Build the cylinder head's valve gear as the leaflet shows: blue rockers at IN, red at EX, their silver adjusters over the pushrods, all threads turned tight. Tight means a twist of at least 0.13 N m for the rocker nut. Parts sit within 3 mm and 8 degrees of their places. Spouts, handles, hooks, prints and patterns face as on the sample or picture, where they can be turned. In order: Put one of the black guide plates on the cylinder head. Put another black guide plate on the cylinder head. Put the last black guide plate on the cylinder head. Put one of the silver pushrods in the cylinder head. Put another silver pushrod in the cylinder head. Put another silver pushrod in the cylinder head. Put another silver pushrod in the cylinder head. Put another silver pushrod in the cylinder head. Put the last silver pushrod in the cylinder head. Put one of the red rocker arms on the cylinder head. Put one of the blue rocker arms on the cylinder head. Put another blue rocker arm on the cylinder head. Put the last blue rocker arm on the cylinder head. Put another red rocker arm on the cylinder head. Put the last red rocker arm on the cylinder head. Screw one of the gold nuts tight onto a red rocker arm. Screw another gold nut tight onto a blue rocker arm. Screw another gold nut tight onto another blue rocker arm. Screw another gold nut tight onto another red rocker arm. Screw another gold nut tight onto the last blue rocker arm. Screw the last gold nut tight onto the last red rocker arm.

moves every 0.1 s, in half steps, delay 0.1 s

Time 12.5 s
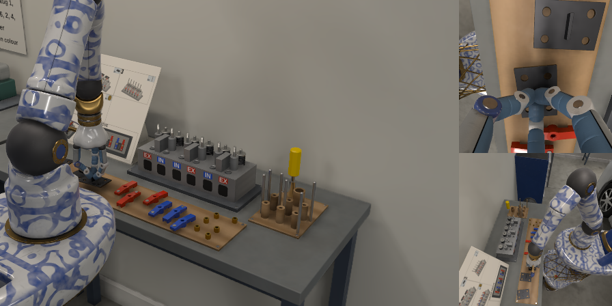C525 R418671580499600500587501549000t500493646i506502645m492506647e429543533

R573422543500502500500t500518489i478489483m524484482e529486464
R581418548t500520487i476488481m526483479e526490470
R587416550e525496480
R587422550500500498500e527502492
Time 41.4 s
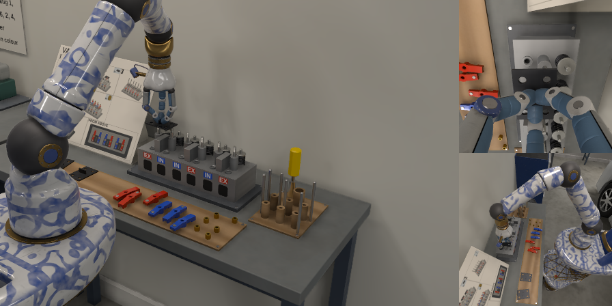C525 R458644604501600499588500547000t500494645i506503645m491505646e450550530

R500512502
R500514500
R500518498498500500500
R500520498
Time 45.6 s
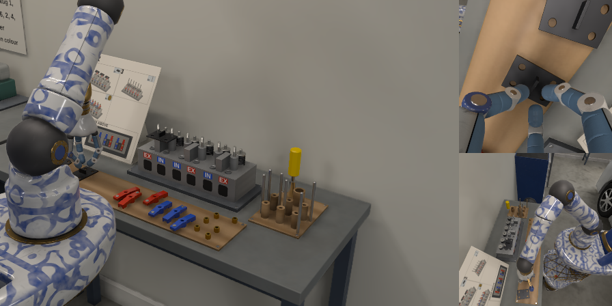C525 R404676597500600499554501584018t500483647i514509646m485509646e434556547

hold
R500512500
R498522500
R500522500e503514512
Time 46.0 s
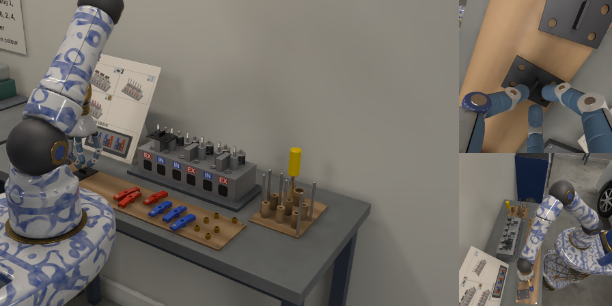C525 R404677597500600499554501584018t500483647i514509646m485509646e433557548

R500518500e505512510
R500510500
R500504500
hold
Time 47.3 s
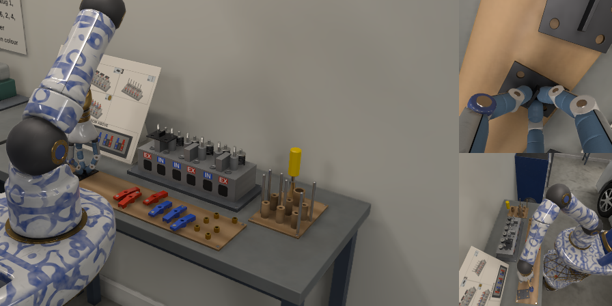C525 R404681597500600499554501584006t500487647i508505647m492505647e434559550

Rt500509496i490494494m509494494
Rt500517491i480488487m518489486
R500498500t500522487i475485481m524486479
R502486500m523487481
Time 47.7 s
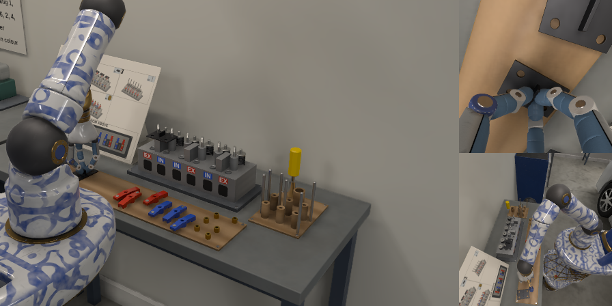C525 R404681597500600499554501584000t500489646i505503645m494503645e434559550

R506470500500498500500m523487481
R522446498500486500500
R544426495500472500500
R573420493500458500500
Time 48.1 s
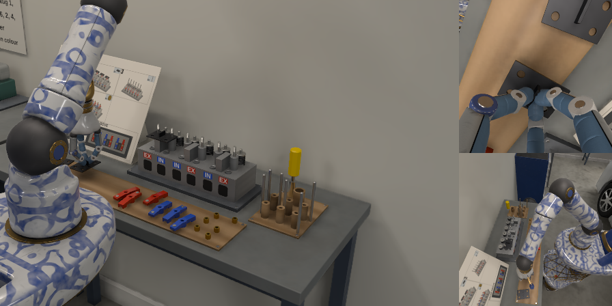C525 R409670596500600500545500589000t500489646i505504645m495503645e438553543

R593422493500446500500
R605428493500438500500e565486436
R609436492498434500500
R611444492498434500500
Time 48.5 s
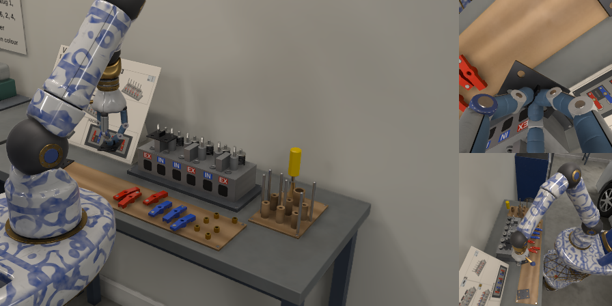C525 R431654595500600500501500600000t500489646i505504645m495503645e451549528

R613448492500432500500
R615454492500430500500
R617458492498428498500e557522460
R617466492498430498500e557530466
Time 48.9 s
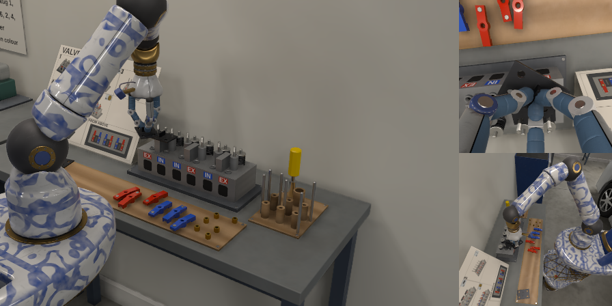C525 R456643593500600500449500586000t500489646i505504645m495503645e463551517

R609478492500434498500e550532473
R593494495500444498500
R573506495500456500500
R542516497500472500500
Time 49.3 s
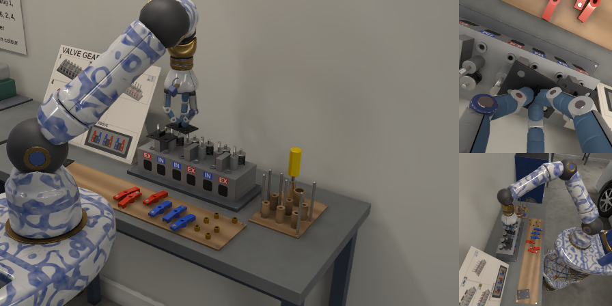C525 R477641591499600500418499557000t500489646i505504645m495503645e473559512

R518520499500488498500
hold
R500504500
hold
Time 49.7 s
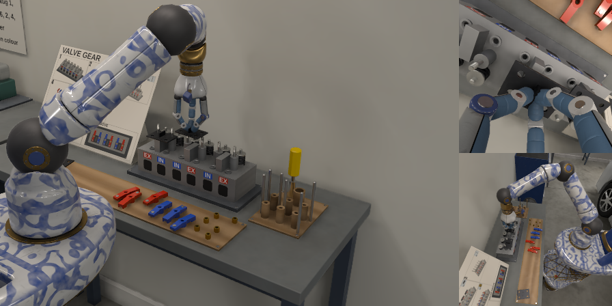C525 R480644591500600500415500553000t500489646i505504645m495503645e474560513

hold
R500504500500498498500
R502510502498496496500
R502512502
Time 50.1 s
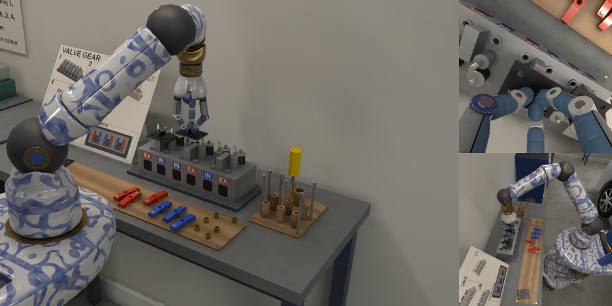C525 R480645591501600499414502552000t500489646i505504645m495503645e474560513

R500514500
R500518498
R500520500
R500524500
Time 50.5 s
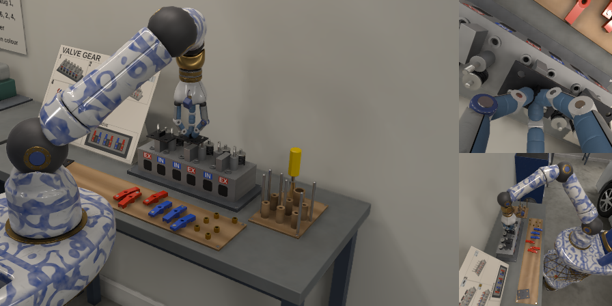C525 R480649591502600499414502551000t500489646i505504645m495503645e475562514

R500524500
R500518500
R500510500
R498504500
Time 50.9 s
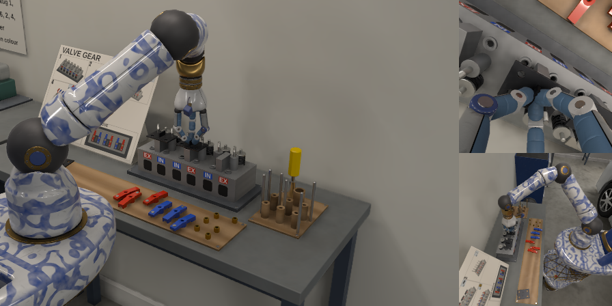C525 R480653591502600499414502552000t500489646i505504645m495503645e476563515

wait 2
R500500500t500515492i482489488m518490487
Rt500505497i494496496m507496496
Rt500499500i501500500m499500500
Rt500499500i501501500m499501500
Rt500499500i501501500m499501500
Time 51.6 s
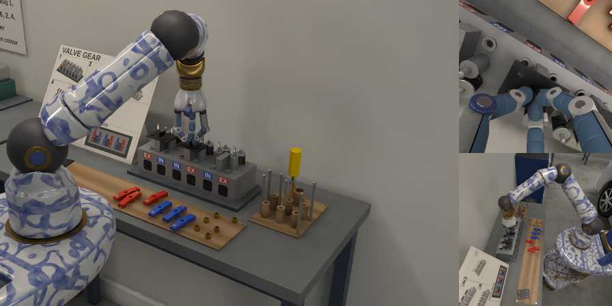C525 R480653591502600499414502551002t500487646i506504645m493504646e476563515

Rt500498500i502501500m498501500
Rt500496500i505502500m494503500
Rt500495500i506503501m492505500
Rt500494500m492505500
Rt500495500i504502501m493504500
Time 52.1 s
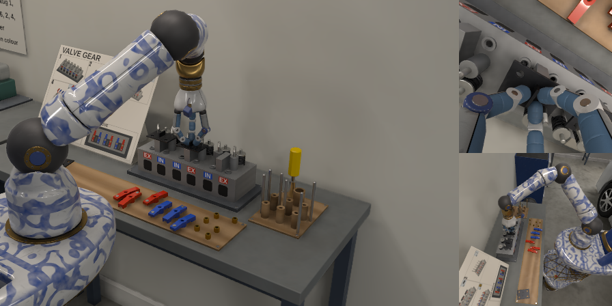C525 R480653591502600499414502551013t500483646i511507645m487507646e476563515

Rm495503501
Rt500501500i500499500m500501500
R500496500t500509497i491495496m510494496
R500480500t500516493i482489489m520489489
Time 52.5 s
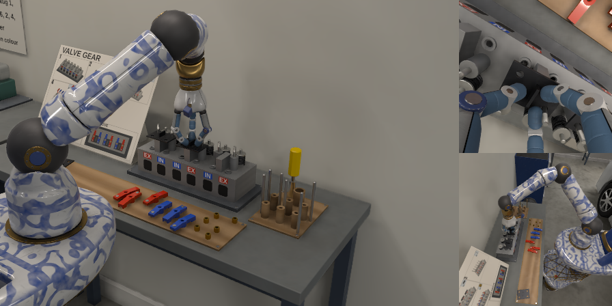C525 R480653591502600499414502551019t500481646i513507646m483509646e476563515

R496464500t500519490i477487484m524486484
R472456502500502500500t500512494i487492490m515491490e486482495
R445456508500506500500t500492505i510507506m492506506
R411480516500510500500
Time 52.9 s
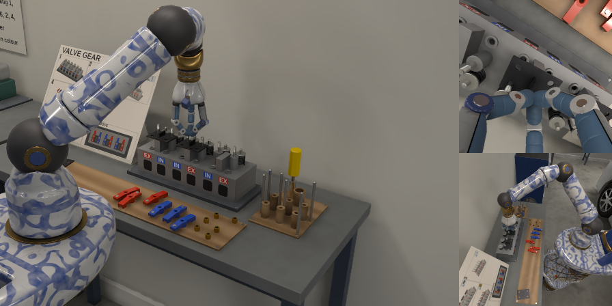C525 R476645592502600499415502553000t500491642i504501641m493502641e472559514

R386504522500510500500
R378520521500512502500e467490542
R376528521500512502500e469498548
R378534521500512502500e464504554
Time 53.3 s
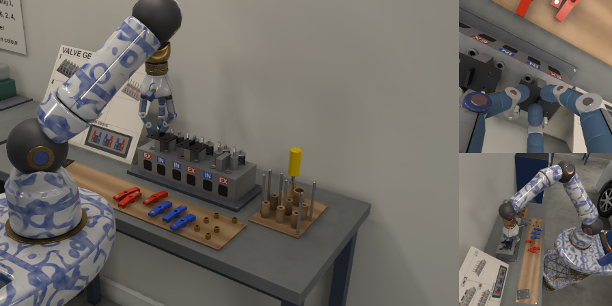C525 R451647596502600499420502560017t500483647i514508647m486508647e464556524

R380538520500512502500e462508557
R380542520502512502500e458512561
R384544520502510502500e453518563
R384546522502510502500e449524565
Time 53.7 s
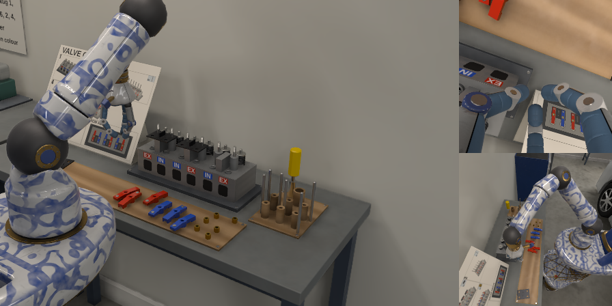C525 R424656601501600499426502567017t500483647i514508647m486508647e454559538

R384546520502510502500e445528564
R384548520502512502500e439532566
R388550520500512502500e435536562
R405546515500508502500e440536550
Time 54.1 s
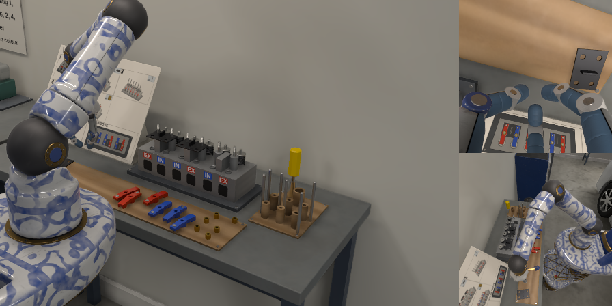C525 R398667606501600499432501573017t500483647i514508647m486508647e440566553

R425538513502506500500e451532539
R449528508502504500500
R472520504502504502500
R488510503
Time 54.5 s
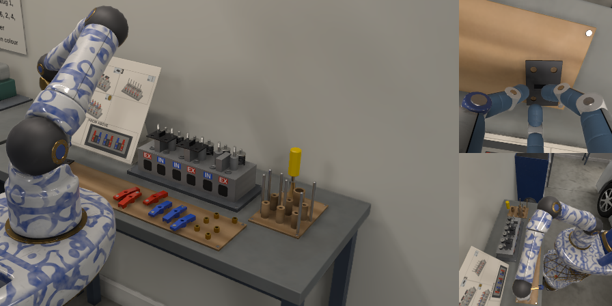C525 R384675608501600499435501576017t500483647i514508647m486508647e432572559

hold
hold
hold
hold
R500512500
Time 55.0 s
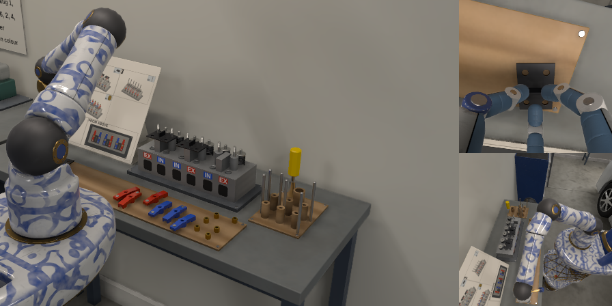C525 R383676609500600500436500576017t500483647i514508647m486508647e432572559

R500524500
R500524500
R500518498
hold
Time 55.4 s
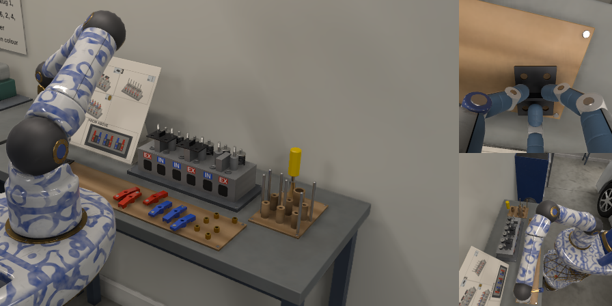C525 R383680609500600500436500576017t500483647i514508647m486508647e432574561

R500502500
hold
hold
Rt500506500i495497500m504498500
hold
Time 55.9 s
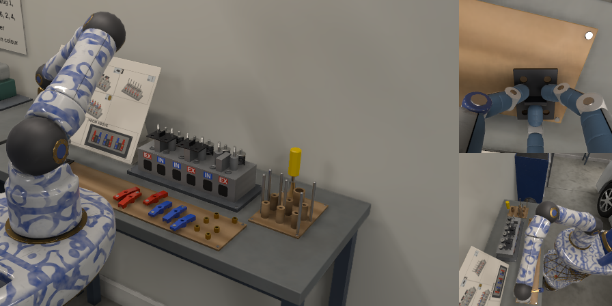C525 R382681608500600500436500576016t500484647i514508647m486508647e431574561

Rt500506500i495497500m505498500
Rt500506500i495497500m505497500
Rt500506500i495497500m501500500
Rt500501499i494497499
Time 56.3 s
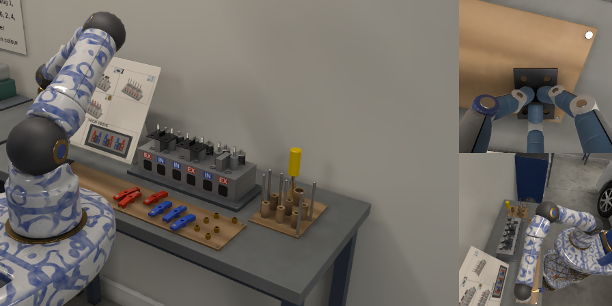C525 R383681608500600500436500576005t500491648i508505648m489506648e432574561

Rt500505497i493496496m508495496
Rt500513492i485492489m519489488
Rt500520488i477487481m527485481
Rt500521487i475487479m527485480
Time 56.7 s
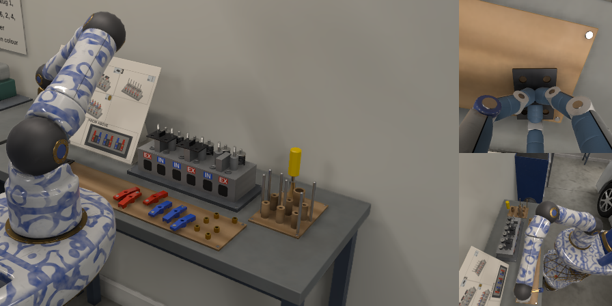C525 R383681608500600500436500576000t500493646i506502646m491505647e431574561

R500492500
R502480500
R516462495500494500500m526485480
R543442487500486500500
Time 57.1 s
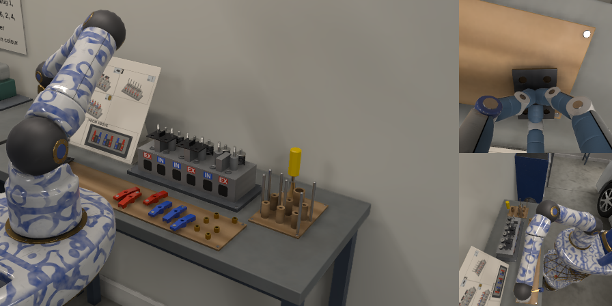C525 R384676608500600500434500575000t500494646i506503646m491505646e433572559

R574432481500478500500
R594434477500470500500e572460443
R606440471498464500500e577468435
R614448470498462498500e573472431
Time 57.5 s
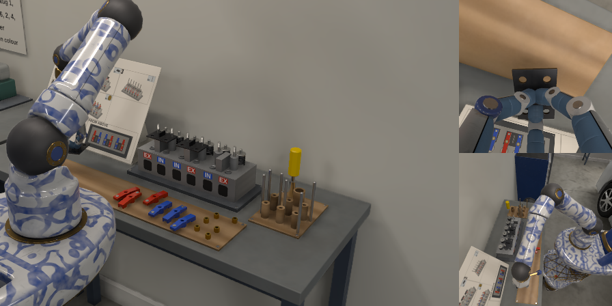C525 R403662603500600500420500560000t500494646i506503646m491505646e447562546

R616452470498462498500
R616456470498462500500
R618460470498462500500
R617464468500464500500e557496428
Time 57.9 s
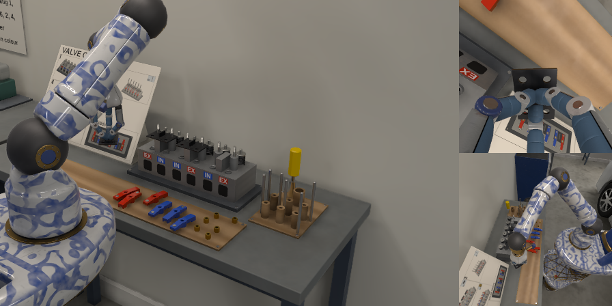C525 R429653596500600500406500534000t500494646i506503646m491505646e462557529

R617466468500464500500e555504430
R618468470498462498500e547508435
R618470470498460498500e542510439
R618472470500460500500e540514441
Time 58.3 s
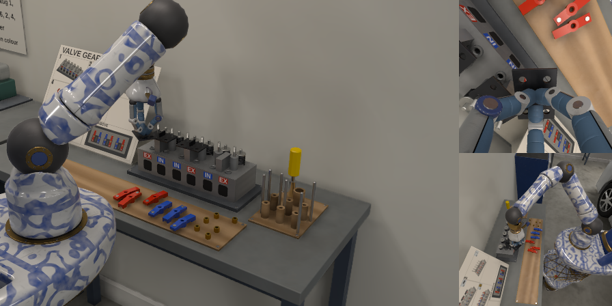C525 R455645589500600500400500505000t500494646i506503646m491505646e473559514

R621474468500462500500e536518444
R621478468500460498500e533524452
R618482470500460498500e531526460
R618488470498462498500e528530468
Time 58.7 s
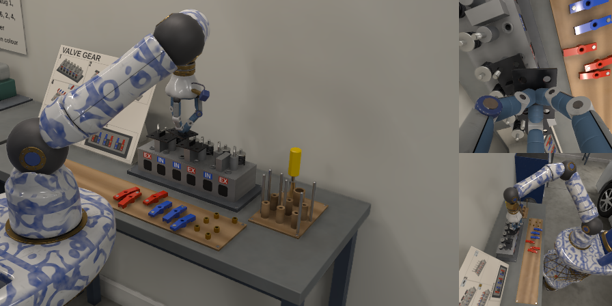C525 R482640582499600500403499475000t500494646i506503646m491505646e481564502

R606496473498466498500
R588506478500470498500
R559514484500478498500
R533518492500488498500
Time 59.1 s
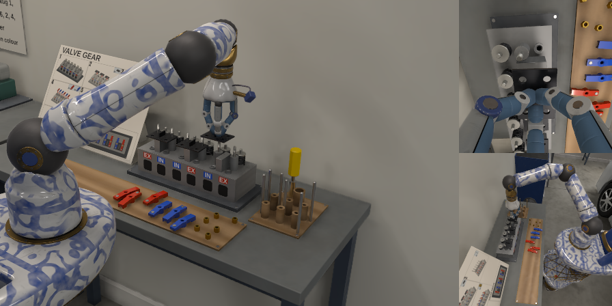C525 R501641577500600500411500454000t500494646i506503646m491505646e485570498

R514516497
hold
R500500500
hold
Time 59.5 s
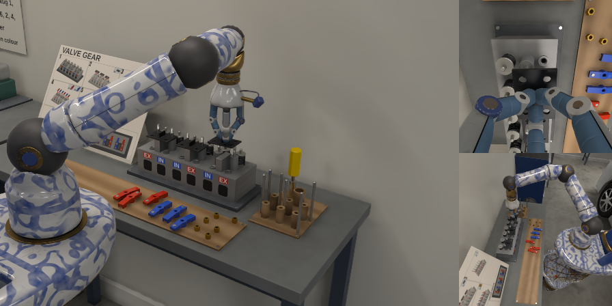C525 R503644576500600500412500453000t500494646i506503646m491505646e486571498

hold
R500504500502502502500
R500510498504506506500
R500512498504504504500
R500514500
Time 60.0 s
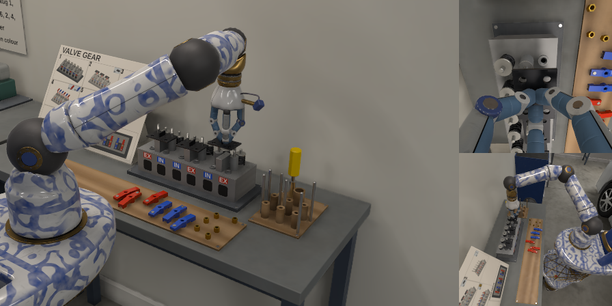C525 R503645576498600502411499455000t500494646i506503646m491505646e487573497

R500518500
R500522500
R500524500
R500522500e508516499
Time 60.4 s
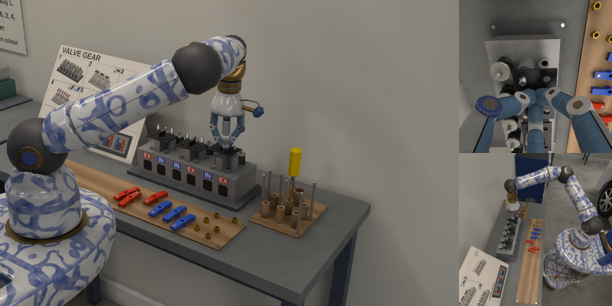C525 R503650576498600502411499455000t500494646i506503646m491505646e488574497

R498516500
R500512500
hold
hold
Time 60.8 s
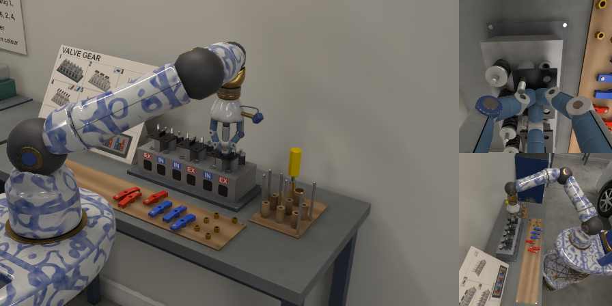C525 R503653576498600502411499454000t500494646i506503646m491505646e489576497

R500500498
hold
Rt500515491i481490486m520488486
Rt500505497i493496496m507496496
Rt500499500i501500500m499500500
Rt500499500i501501500m499500500
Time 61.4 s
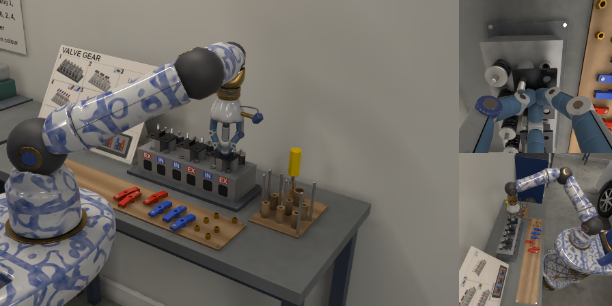C525 R503653576498600502411499454001t500493646i506503646m490506647e489576497

Rt500498500i501501500m499501500
R502500500t500498500i501501500m499501500
Rt500493500i505503500m496503500
Rt500489500i507504500m493504499
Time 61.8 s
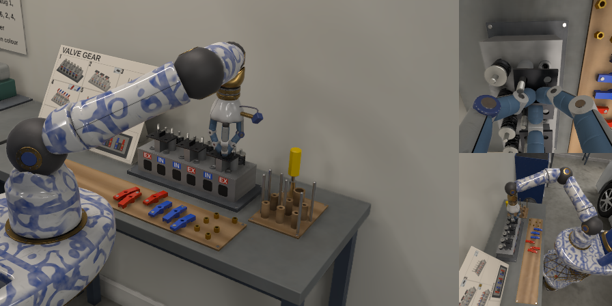C525 R503653576498600502411499454004t500492646i508504646m488507647e489576497

Rt500487501i507505500
Rt500489501m498501500
hold
Rt500496501
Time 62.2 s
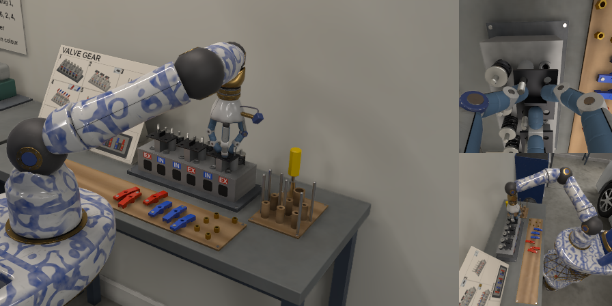C525 R503653576498600502411499455022t500479646i515509646m483510646e489576497

R500496500m501499500
R500484500t500499500i498499499m503498499
R502474498t500509496i489493494m512493494
R509472489500506500500t500518492i480488488m520488487
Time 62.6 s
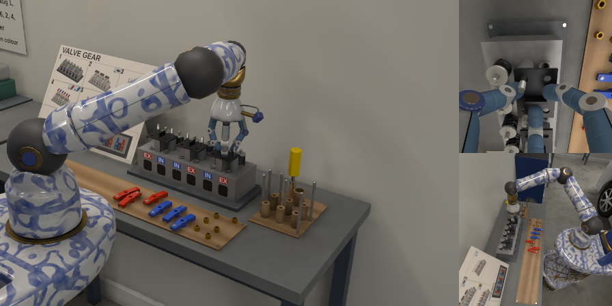C525 R503651576498600502411499455022t500477646i514509646m485509646e488575497

R520476477500514500500t500521490i477487485m523487484
R543486455498524500500i485492489m515491489
R563496438498534500500t500492505i510508506m490508506
R571504429498542500500e503500456
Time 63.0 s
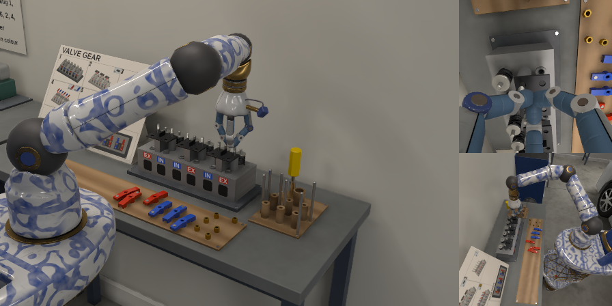C525 R510647569498600502406499467000t500490641i505501640m494501640e487572490

R571508427496542498500e503504458
R559512438496534498500t500497502e502506468
R546516451498528498500
R530516470500518498500
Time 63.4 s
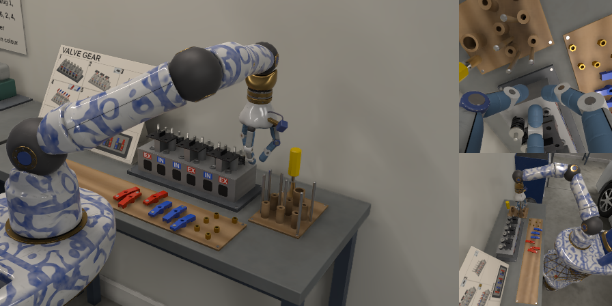C525 R524649554499600500400499496019t500482646i515508646m485509646e488574482

R517512485500510498500
R507506492
R502502498
hold
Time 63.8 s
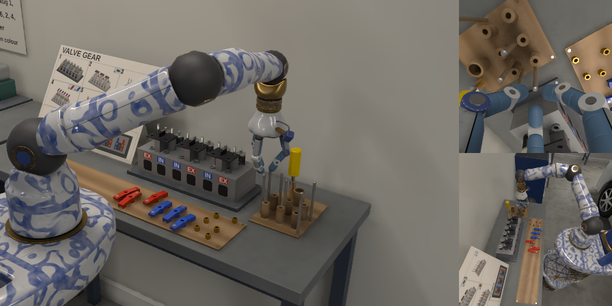C525 R527651551500600500400500503019t500482647i515509646m485509646e488574481

hold
R500512500
R500524500
R500524500
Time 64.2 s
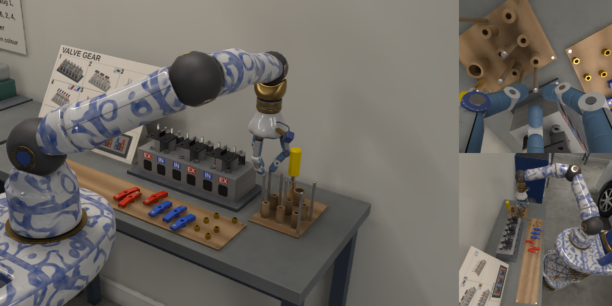C525 R528653551500600500400500503019t500482647i515509646m485509646e489575482

R500518500
R498510500
hold
R500500500
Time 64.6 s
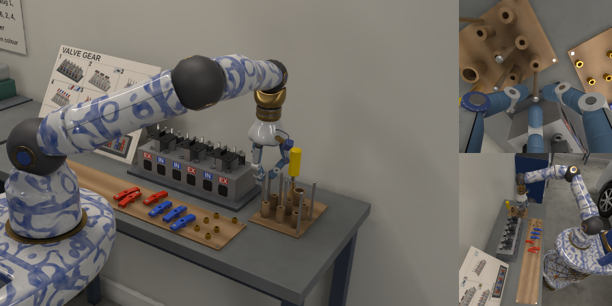C525 R527657551500600500400500503019t500482647i515509646m485509646e489576482

hold
Rt500503500i498499500m502499500
Rt500505500i497498500m503498500
Rt500505500i496498500m504498500
Rt500505500i496498500m504498500
